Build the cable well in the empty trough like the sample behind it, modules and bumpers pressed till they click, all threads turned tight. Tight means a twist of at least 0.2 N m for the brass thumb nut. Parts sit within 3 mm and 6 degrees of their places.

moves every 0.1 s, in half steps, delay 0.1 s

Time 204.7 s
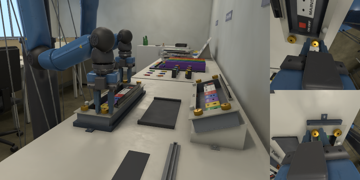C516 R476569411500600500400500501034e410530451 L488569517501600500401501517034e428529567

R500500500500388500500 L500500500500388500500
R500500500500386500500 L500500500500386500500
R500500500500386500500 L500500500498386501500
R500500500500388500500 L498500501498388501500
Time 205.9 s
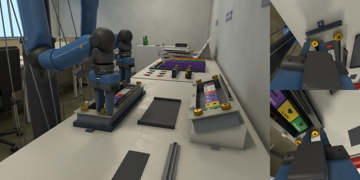C516 R476569411500600501585501448034e410530451 L488569517500600500576500435034e428529567

R498500501500388500500 L500500500500388500500
R498500501500388500500 L500500500500388500500
R500500500500392500486 L500500500500392500486
R500498500500412500500 L500500500500412500500
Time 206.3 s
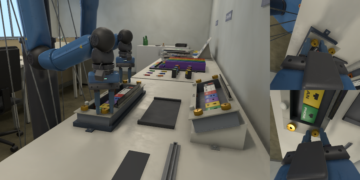C516 R476569411500600500598500521034e410530451 L488569517500600500600500506034e428529567

R500498500500440500500 L500500500500440500500
R500500500500468500500 L498500501500468500500
hold
hold
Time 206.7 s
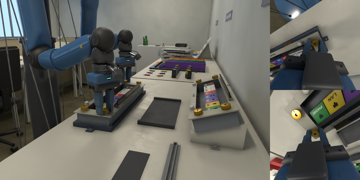C516 R476569411500600500569500573024e410530451 L488569517500600500579500561024e428529567

hold
hold
R500500500500548500500 L500498500500550500500
R500500500500598500500 L500498500500598500500
R500500500500612500500 L500498500500610500500
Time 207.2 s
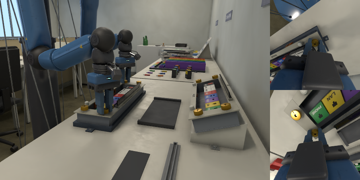C516 R476569411500600500572500569024e410530451 L488569517500600500582500557024e428529567

R500500500500612500500 L500498500500612500500
R500500500500614500500 L500498500500614500500
R500500500500614500500 L500498500500614500500
R500500500500612500500 L500498500500612500500
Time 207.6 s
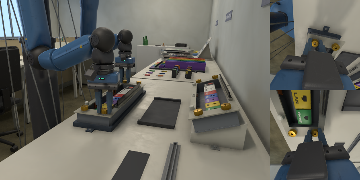C516 R476569411500600500598500480024e410530451 L488569517500600500594500465024e428529567

R500500500500612500500 L500498500500612500500
R500500500500614500500 L500498500500614500500
R500500500500614500500 L500498500500614500500
R500500500500612500500 L502498499500612500500
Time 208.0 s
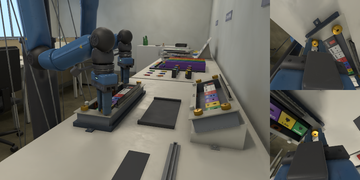C516 R476569411500600500548500412024e410530451 L488569517500600500534500406024e428529567

R500500500500612500500 L502498499500612500500
R500500500500614500500 L502498499500614500500
R500500500500614500500 L502498499500614500500
R500500500501614502500 L502498499500614500500
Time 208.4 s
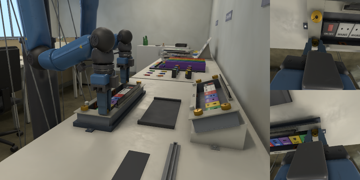C516 R476569411500600500464500407024e410530451 L488569517500600500450500414024e428529567

R500500500501612502500 L502500499500612500500
R500500500500612500500 L500498497500612500500
R500500500500614500500 L500498497500614500500
R500500500500614500500 L500498497498614501500
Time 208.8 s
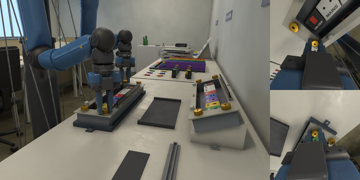C516 R476569411500600500410500457024e410530451 L488569517500600500404501472024e428529567

R500500500500612500500 L500498497498614501500
R500500500500612500500 L500500497500614500500
R500500500500614500500 L499500498500612500500
R500500500500614500500 L499498498500612500500
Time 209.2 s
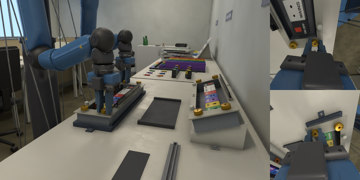C516 R476569411500600500414500551024e410530451 L488569517500600500424500565024e428529567

R500500500500614500500 L499498498500614500500
R500500500501612502500 L499498498500614500500
R500500500501608502510 L499498498500610500510
R500500500500588500500 L499498498500586500509
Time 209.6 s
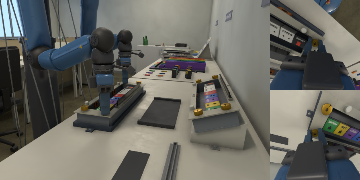C516 R476569411500600500474500597024e410530451 L488569517501600500489500599024e428529567

R500500500500560500500 L499498498500560500500
R500500500500532500500 L499498498500532500500
hold
hold
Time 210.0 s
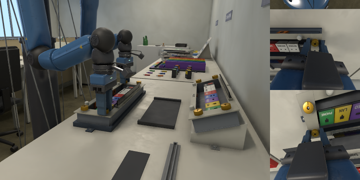C516 R476569411500600500532500595034e410530451 L488569517501600500547500588034e428529567

hold
hold
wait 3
R500498500500452500500 L498500501500452500500
R500498500500402500500 L498500501500404500500
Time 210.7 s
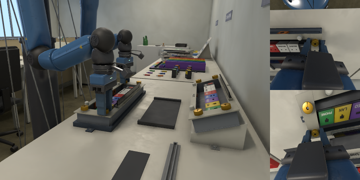C516 R476569411500600500533500594034e410530451 L488569517501600500547500588033e428529567

R500500500500388500500 L500500500500388500500
R500500500500388500500 L500500500500388500500
R500500500500388500500 L500500500500388500500
R500498500500386500500 L500500500500386500500
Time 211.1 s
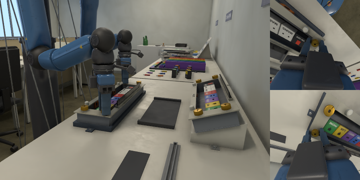C516 R476569411500600500455500589034e410530451 L488569517501600500470500595033e428529567

R500498500500386500500 L501500502500386500500
R500498500500388500500 L501500502500388500500
R500500500500388500500 L500500500500388500500
R500500500500386500500 L500498500500386500500
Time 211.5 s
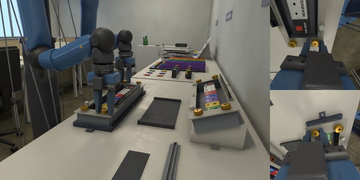C516 R476569411500600500403500523034e410530451 L488569517500600500408500538033e428529567

R498500501500386500500 L500498500500386500500
R498500501500388500500 L500500500500388500500
R500500500500388500500 L500500500500388500500
R500500500500386500500 L500500500500386500500
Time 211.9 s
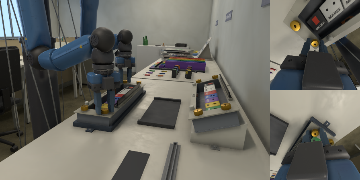C516 R476569411500600500420500441034e410530451 L488569517500600500411500454033e428529567

R500500500500386500500 L498500501500386500500
R500500500500388500500 L498500501500388500500
R500498500500388500500 L500498500500388500500
R500498500500388500500 L500498500500386500500
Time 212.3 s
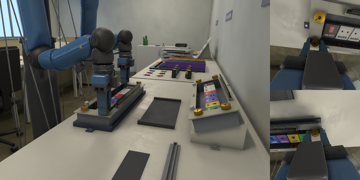C516 R476569411500600500494500400034e410530451 L488569517500600500478500402033e428529567

R500500500500386500500 L500500500500386500500
R500500500500386500500 L500500500500388500500
R500500500500388500500 L500500500500388500500
R500500500500388500500 L500500500500388500500
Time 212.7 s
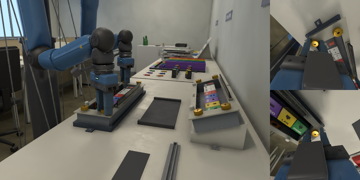C516 R476569411500600500572500431034e410530451 L488569517500600500561500420033e428529567

R500498500500388500500 L500500500500388500500
R500498500499386498500 L500500500502386499500
R500500500499386498500 L499500498502386499500
R498500501500392500486 L499498498499392498487
